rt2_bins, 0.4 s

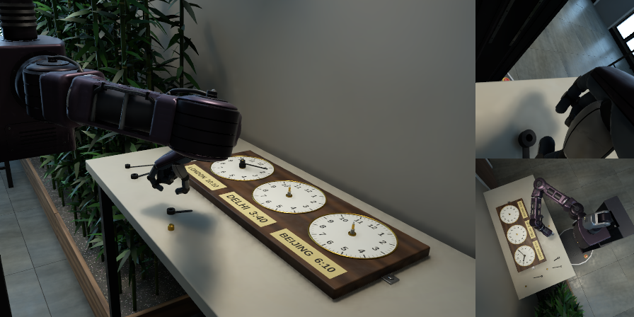R 285 -155 50, 1 1 -100, -62 78 0, 17, tips 14 18 91, 14 60 91, 6 36 62, -8 34 55, -18 33 50. Base. Camera -82 -966 474, 52 77 -36, 84 -55 3

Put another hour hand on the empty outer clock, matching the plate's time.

0 128 128 121 128 128 128 199 128 128 128 128 128 128 128 128 128 128 128 128 128 128 128 128 128 128
